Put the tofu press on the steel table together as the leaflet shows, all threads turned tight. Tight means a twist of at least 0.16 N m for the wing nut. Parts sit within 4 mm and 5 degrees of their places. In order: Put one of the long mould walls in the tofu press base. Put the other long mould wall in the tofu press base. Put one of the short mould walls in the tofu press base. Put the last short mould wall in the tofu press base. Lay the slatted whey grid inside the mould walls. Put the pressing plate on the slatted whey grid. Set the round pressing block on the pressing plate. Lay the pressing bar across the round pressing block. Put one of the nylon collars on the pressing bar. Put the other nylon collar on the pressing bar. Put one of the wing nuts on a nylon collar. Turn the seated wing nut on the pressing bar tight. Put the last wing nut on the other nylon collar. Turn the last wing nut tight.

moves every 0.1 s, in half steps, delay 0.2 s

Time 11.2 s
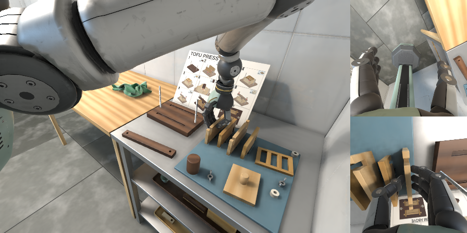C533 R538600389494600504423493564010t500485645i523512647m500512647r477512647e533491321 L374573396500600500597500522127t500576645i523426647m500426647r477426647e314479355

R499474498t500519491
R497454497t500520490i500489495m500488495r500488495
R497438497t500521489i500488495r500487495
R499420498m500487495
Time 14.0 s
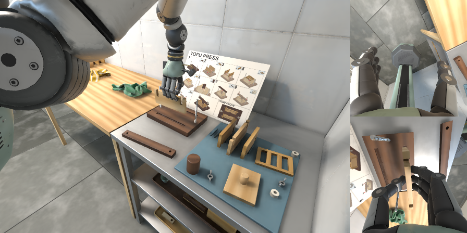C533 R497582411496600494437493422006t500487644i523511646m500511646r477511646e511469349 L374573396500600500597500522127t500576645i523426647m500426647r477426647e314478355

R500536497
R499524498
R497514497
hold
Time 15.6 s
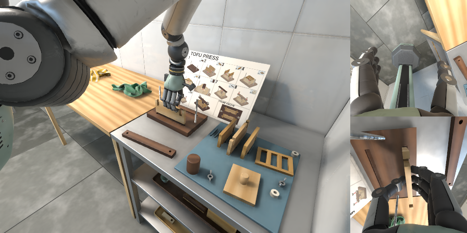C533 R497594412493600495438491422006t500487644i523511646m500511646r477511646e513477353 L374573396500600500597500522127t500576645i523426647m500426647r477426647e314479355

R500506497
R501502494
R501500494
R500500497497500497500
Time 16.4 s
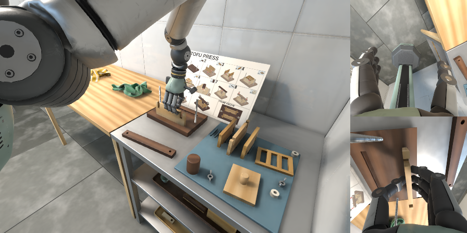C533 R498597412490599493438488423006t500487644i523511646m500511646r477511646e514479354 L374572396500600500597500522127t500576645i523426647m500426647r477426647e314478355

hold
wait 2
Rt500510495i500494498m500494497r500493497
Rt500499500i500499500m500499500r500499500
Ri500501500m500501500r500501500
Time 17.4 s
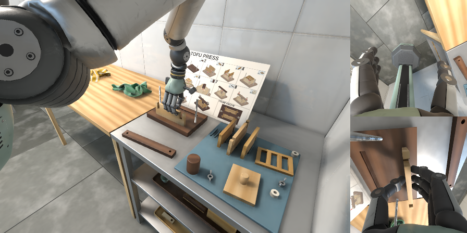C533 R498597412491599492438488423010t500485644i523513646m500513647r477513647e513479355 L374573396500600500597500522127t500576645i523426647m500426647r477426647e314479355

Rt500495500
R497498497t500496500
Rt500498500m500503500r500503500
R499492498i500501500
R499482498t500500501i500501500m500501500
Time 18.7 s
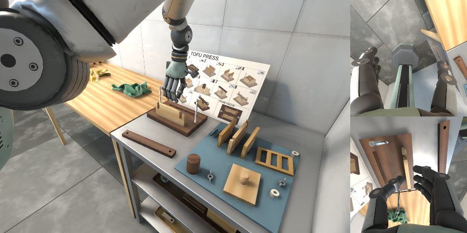C533 R499581411491599493435489425020t500480645i523518647m500518647r477519647e513470347 L374572396500600500597500522127t500576645i523426647m500426647r477426647e314478355

R590508440499570496500e542522438
R596516435499576496500e541528436
R598518434499578496500i500501500e532522435
R595518433499576496500
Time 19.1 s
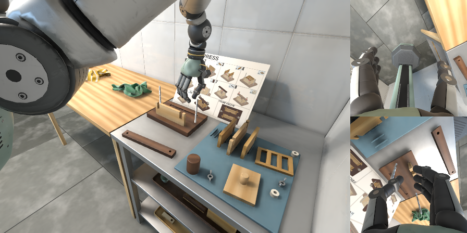C533 R513576402492600496412491454021t500480645i523518647m500518647r477519647e522472333 L374573396500600500597500522127t500576645i523426647m500426647r477426647e314479356

R598516434499576496500
R598518434500574497500
R587522440500568500500
R574526448500558500500
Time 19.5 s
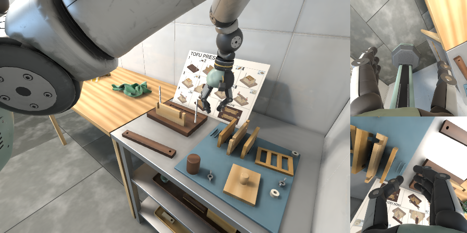C533 R534580388493600500401493511021t500479645i523519647m500518647r477519647e527476318 L374573396500600500597500522127t500576645i523426647m500426647r477426647e314479355

R555530460500544500500
R535532474500530500500
R519528485500516497500
R507520492500506497500
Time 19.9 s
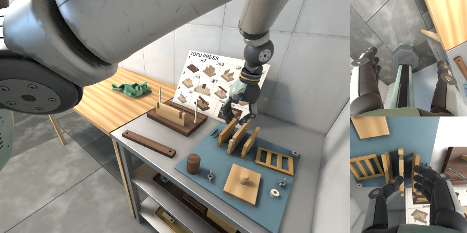C533 R554587376493600503419493558021t500479645i523519647m500518647r477519647e530479311 L374572396500600500597500522127t500576645i523426647m500426647r477426647e314479355

R499512496
hold
hold
hold
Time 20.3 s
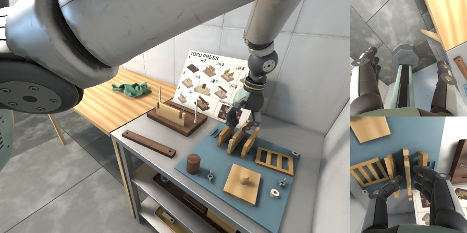C533 R556591374494600504423493564021t500479645i523519647m500518647r477519647e531482311 L374573396500600500597500522127t500576645i523426647m500426647r477426647e314479355

R500506500
R500516500501500502500
R500528500
R500534500
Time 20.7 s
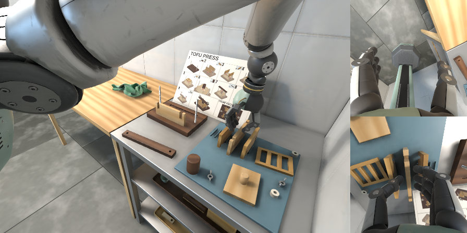C533 R556593374494600504423493564021t500479645i523519647m500518647r477519647e531483311 L374573396500600500597500522127t500576645i523426647m500426647r477426647e314479355

R499530498
R499518498t500502500i500498500m500498500r500498500
Rt500506500i500495500m500495500r500494500
R497500497m500495500
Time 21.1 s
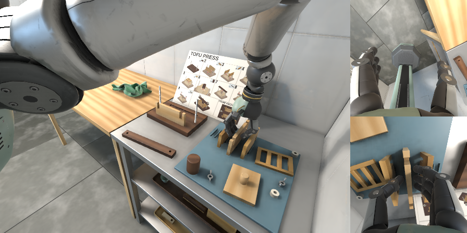C533 R557599374494600504423492564021t500479645i523519647m500518647r477519647e533486313 L374573396500600500597500522127t500576645i523426647m500426647r477426647e314479356

Rt500506500i500495500m500495500r500494500
Rt500506500i500495500m500495500r500495500
Rt500502500i500498500m500498500r500499500
Rt500510496i500496498m500495498r500495498
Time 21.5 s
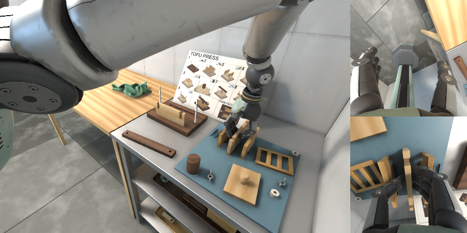C533 R557601374494600504423492564012t500484645i523515647m500514647r477513647e533487313 L374573396500600500597500522127t500576645i523426647m500426647r477426647e314479355

Rt500518491i500492496m500491496r500490496
R500496497t500520489i500491496m500490495r500489495
R499486498t500519491i500490497m500490496r500489496
R497474497
R497456497t500519491i500490496m500489496r500489495
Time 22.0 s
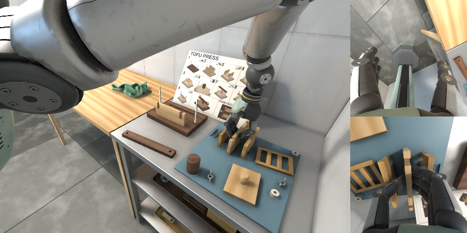C533 R557601374494600504423492564007t500487645i523512646m500512646r477511647e533487313 L374573396500600500597500522127t500576645i523426647m500426647r477426647e314479355

R497438500500498500500
R494424502500496500500
R489420509500490500500
R478430523499478498500
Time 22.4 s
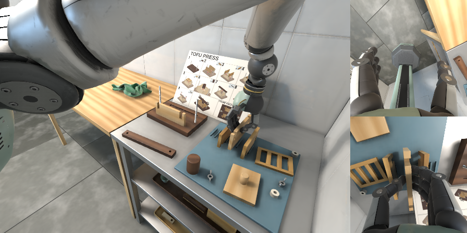C533 R557594374494600504423493564007t500487644i523512646m500512646r477511647e531483311 L374573396500600500597500522127t500576645i523426647m500426647r477426647e314479355

R466446540499466498500
R452466562499452498500
R439482577500438497500
R431494587499432498500e481496585
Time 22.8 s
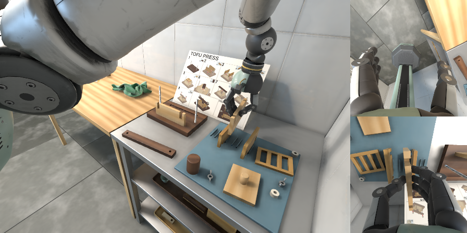C533 R552578380494600503414493550007t500487644i523512646m500512646r477511646e528476313 L374572395500600500597500522127t500576645i523426647m500426647r477426647e314479355

R426496590500428500500e471494595
R426496590500426500500e463492597
R428496589500426500500e451488599
R428496589501426502500e440488600
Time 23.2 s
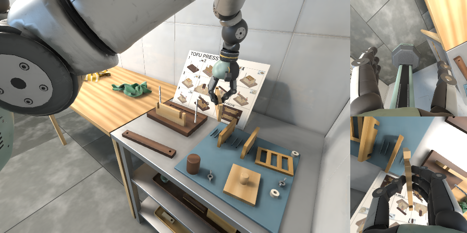C533 R541576396494600499401494510007t500487644i523512646m500512646r477511646e524474330 L374573396500600500597500522127t500576645i523426647m500426647r477426647e314479356

R428500589501428502500
R433506580501434502500
R441512571500442503500
R456522551500458503500
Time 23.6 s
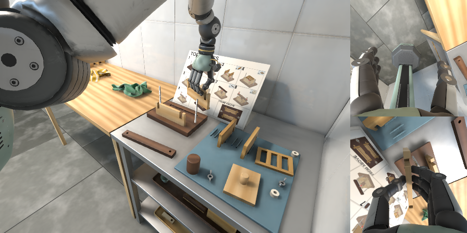C533 R524576418495600496413494450007t500487644i523512646m500512646r477511646e511471351 L374573396500600500597500522127t500576645i523426647m500426647r477426647e314479355

R472530533501472502500
R487540516504484502500
R495546504
R500544497
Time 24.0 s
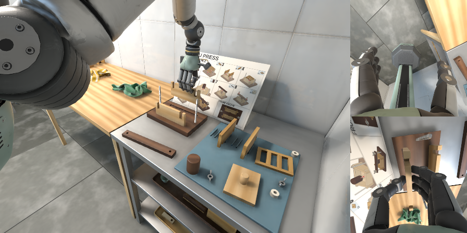C533 R514580430495600493433492426007t500487644i523512646m500512646r477511646e501474365 L374573396500600500597500522127t500576645i523426647m500426647r477426647e314478355

R500536497
R497526497500500500500
R497514497
hold
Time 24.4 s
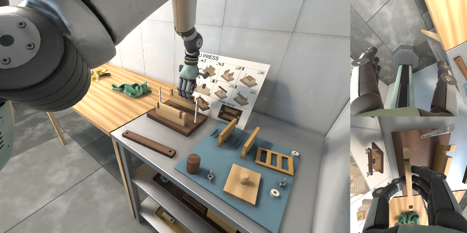C533 R514591432495600494437492423007t500487644i523512646m500512646r477511646e502480367 L374572396500600500597500522127t500576645i523426647m500426647r477426647e314478355

R499498496
hold
hold
hold
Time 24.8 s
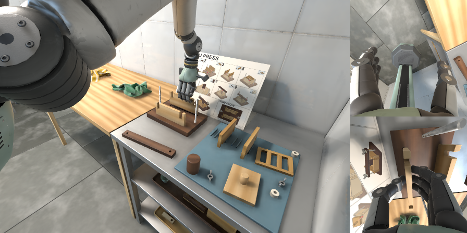C533 R514593432495600494437492423007t500487644i523512646m500512646r477511646e502481368 L374573396500600500597500522127t500576645i523426647m500426647r477426647e314478355

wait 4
R499504498501500504500t500518492i500491497r500489496
R500512500501498507500
R502514499502498506500
R500510497
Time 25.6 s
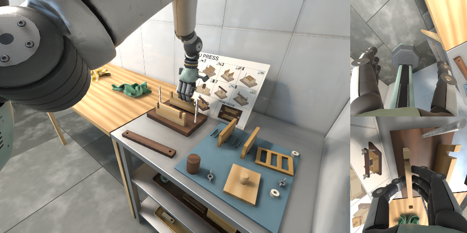C533 R514594432494600494437491423007t500487645i523512646m500512646r477511646e503482368 L374573396500600500597500522127t500576645i523426647m500426647r477426647e314478355

R501502494
R501498494
R497500497497500497500t500516492m500490496r500490496
R496504498496500495500
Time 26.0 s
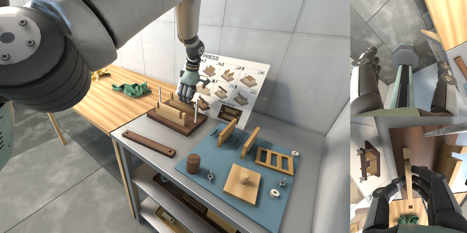C533 R514597432491599495438490422007t500487645i523512646m500512646r477511647e504484368 L374573396500600500597500522127t500576645i523426647m500426647r477426647e314478355

R496504501i500492497m500491496
R497502500499500498500r500491496
hold
hold
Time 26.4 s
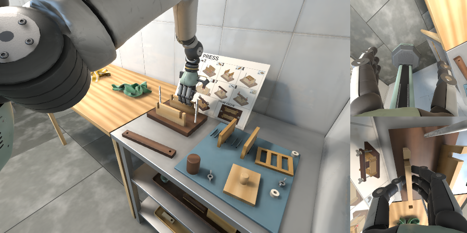C533 R514598432493600493438490422007t500487645i523512646m500512646r477511647e502484370 L374573396500600500597500522127t500576645i523426647m500426647r477426647e314478355

R497498497
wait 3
Rt500509496i500495498m500495498r500495498
Rt500500501i500499500m500499500r500499500
Rt500499500i500501500m500501500r500501500
hold
Rt500500499i500501500m500501500r500501500
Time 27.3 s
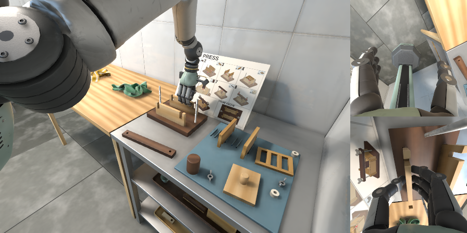C533 R514598432494600493438490422009t500486645i523513647m500512647r477512647e502484370 L374573396500600500597500522127t500576645i523426647m500426647r477426647e314478355

Rt500499500i500501500m500501500r500501500
Rt500495500i500505500m500505500r500506500
Rt500494500i500505500m500505500
hold
Rt500497500
Rt500499500
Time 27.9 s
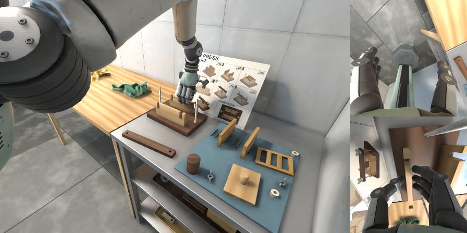C533 R514598432494600492438490422017t500482645i523517647m500516647r477517647e502485370 L374573396500600500597500522127t500576645i523426647m500426647r477426647e314478355

hold
R499492496
R499482496
R497466497
R499448498
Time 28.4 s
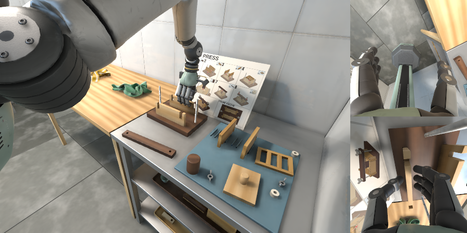C533 R514598432494600493438490422021t500480645i523519647m500518647r477519647e502484370 L374573396500600500597500522127t500576645i523426647m500426647r477426647e314478355

R502432496500498500500
R504420492500494500500
R512424483500486500500
R522442470500472500500
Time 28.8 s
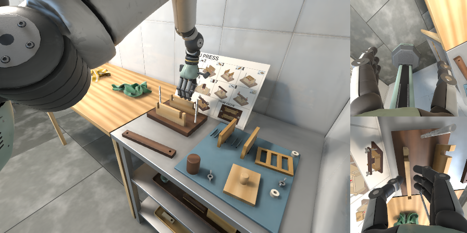C533 R514590432493600493438490422021t500480645i523519647m500518647r477519647e501479367 L374573396500600500597500522127t500576645i523426647m500426647r477426647e314478355

R536464455500456503500
R550486441499442506500
R560502431499432506500
R565510427499428506500
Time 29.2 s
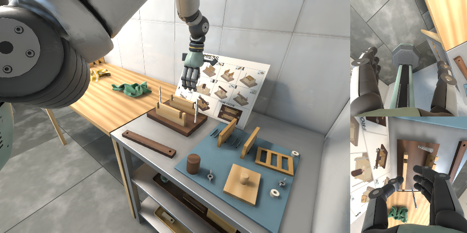C533 R519575426494599492456490411021t500480645i523519647m500518647r477519647e501470361 L374573396500600500597500522127t500576645i523426647m500426647r477426647e314478355

R566510426501424507500
R563510426499424508500
R564512423499424508500
R563514426500426510500
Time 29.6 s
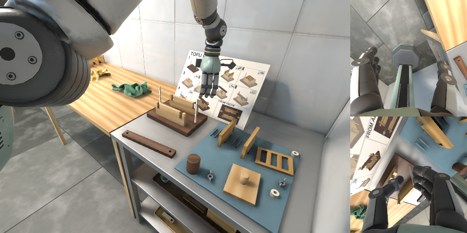C533 R533577411494599489507489401021t500480645i523519647m500518647r477519647e503466355 L374573396500600500597500522127t500576645i523426647m500426647r477426647e314479355

R560518431500430510500
R550522441501440507500
R538530454501454504500
R525538467500468503500
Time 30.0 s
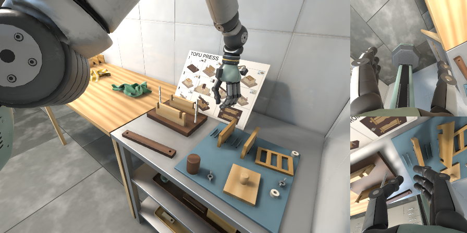C533 R546581396493599485559492419021t500480645i523519647m500518647r477519647e505465353 L374573396500600500597500522127t500576645i523426647m500426647r477426647e314479355

R513540481500482503500
R505538491
R500530497
R497520497
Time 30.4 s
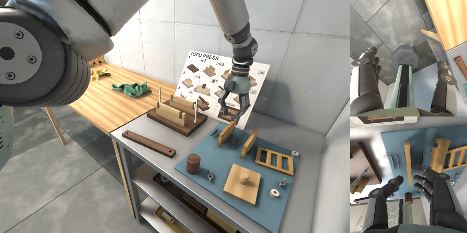C533 R553589389494598483578494437021t500480645i523519647m500518647r477519647e507469354 L374573396500600500597500522127t500576645i523426647m500426647r477426647e314479355

R497508497
R497502497
hold
hold
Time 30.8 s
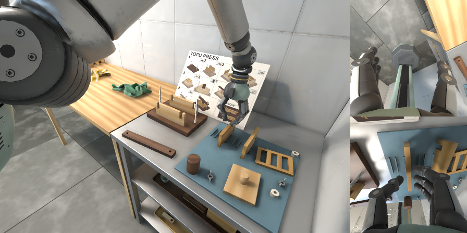C533 R553594388494598483578495437021t500480645i523519647m500518647r477519647e509472355 L374573396500600500597500522127t500576645i523426647m500426647r477426647e314479355

R502504499502500499500
R504512499502502499500
R504520499502502499500
R502526499
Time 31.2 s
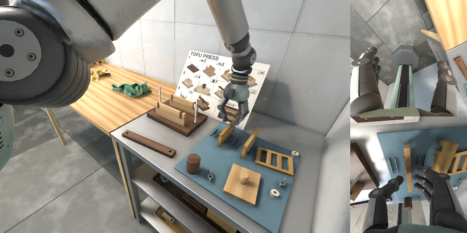C533 R553595389494599484578495437021t500480645i523519647m500518647r477519647e509473355 L374573396500600500597500522127t500576645i523426647m500426647r477426647e314479355

R499524498
R497518497t500502500i500498500m500498500r500498500
Rt500505500i500495500m500495500r500494500
R499500498t500505500i500495500m500495500
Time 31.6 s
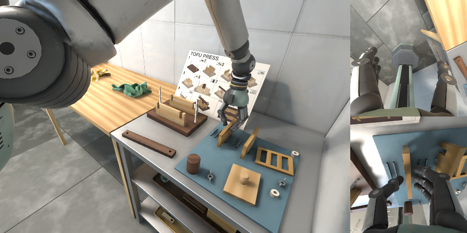C533 R554601389494599484577494437021t500480645i523519647m500518647r477519647e511477356 L374573396500600500597500522127t500576645i523426647m500426647r477426647e314479355

Rt500505500i500495500m500495500r500494500
Rt500505500i500495500m500495500r500495500
Rt500503499i500498499m500498499r500498499
Rt500512494i500494497m500494497r500493497
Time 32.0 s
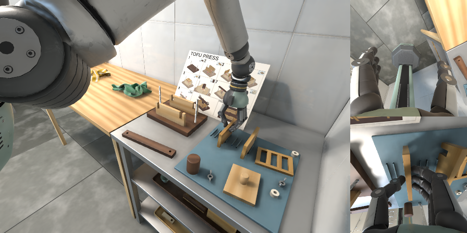C533 R554601389494599484577494437011t500484645i523514647m500513647r477513647e511478357 L374573396500600500597500522127t500576645i523426647m500426647r477426647e314479355

Rt500521489i500490495m500490495r500489495
R497494497t500522488i500489495m500489495r500488495
R497486497t500522488i500488495m500488495r500487494
R497474497t500523488m500487495r500486494
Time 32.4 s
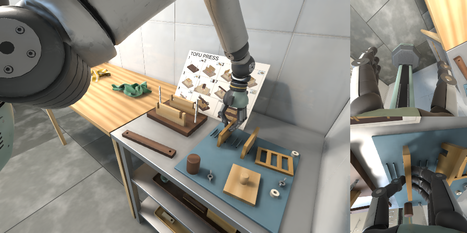C533 R554602389494599484577494437007t500487644i523512646m500512646r477511646e511478357 L374573396500600500597500522127t500576645i523426647m500426647r477426647e314479355

R497454497i500488495
R500436497
R499416498
R497404497
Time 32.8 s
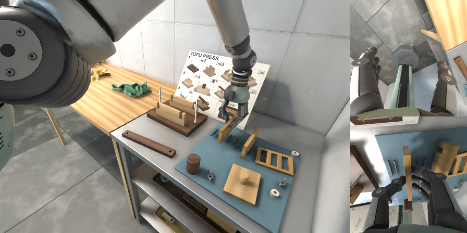C533 R554595389494599485577495437006t500487644i523512646m500511646r477511646e510474355 L374573396500600500597500522127t500576645i523426647m500426647r477426647e314479355

R496398498
R493402501
R480418511
R465434523e475474495
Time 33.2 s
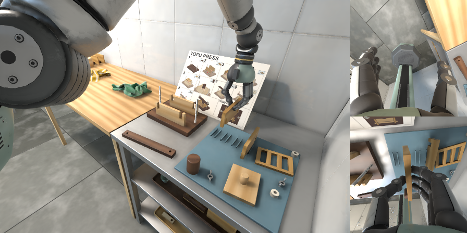C533 R554575389495599485577495437006t500487644i523512646m500511646r477511646e504463351 L374573396500600500597500522127t500576645i523426647m500426647r477426647e314479355

R446458538e486488499
R429478552e494498505
R414494562e501510514
R406500568e506522523
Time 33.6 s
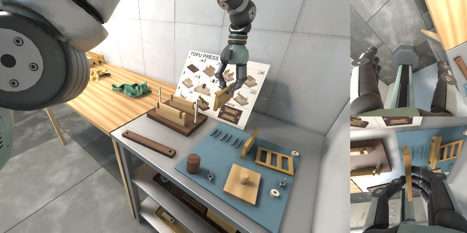C533 R547563394494599485577495437006t500487644i523512646m500511646r477511646e498456348 L374573396500600500597500522127t500576645i523426647m500426647r477426647e314479355

R405504570498498501500e506532533
R403504571e504538543
R403506568e497540551
R405504567500500500500e481536556
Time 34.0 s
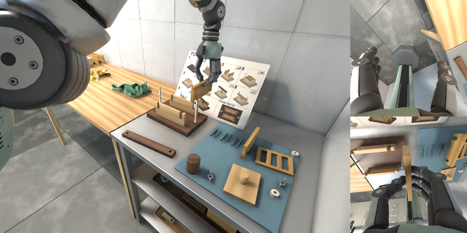C533 R528563409494599484578494437006t500487644i523512646m500511646r477511646e499459352 L374573396500600500597500522127t500576645i523426647m500426647r477426647e314479355

R402504569e466536563
R405506567500500500500e454532563
R413512560e448530560
R426518552e452528552
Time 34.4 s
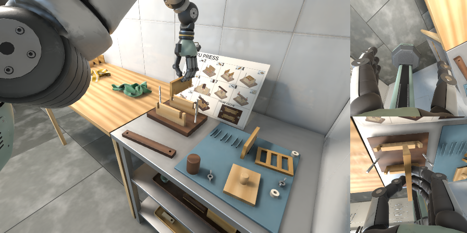C533 R505565427495598483578494438006t500487644i523512646m500511646r477511646e496466362 L374573396500600500597500522127t500576645i523426647m500426647r477426647e314478355

R446528536e467530542
R464536522e481532534
R482538509
R493536501
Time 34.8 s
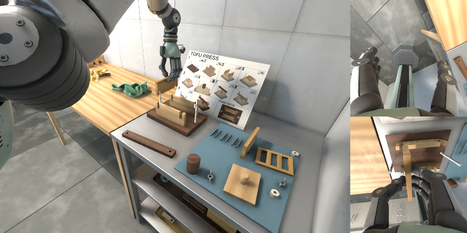C533 R491571437495598483578493438006t500487644i523512646m500511646r477511646e487472373 L374573396500600500597500522127t500576645i523426647m500426647r477426647e314478355

R500526497
R499516496
R497506497
hold
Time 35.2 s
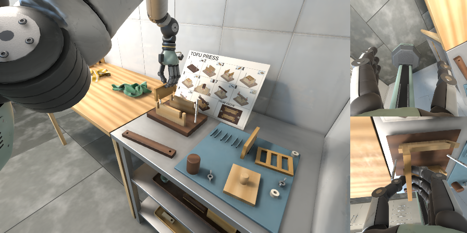C533 R490578438495598483578494438006t500487644i523512646m500511646r477511646e487477376 L374573396500600500597500522127t500576645i523426647m500426647r477426647e314478355

hold
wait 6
R500500497499498498500
R500506497
R499516498497498497500
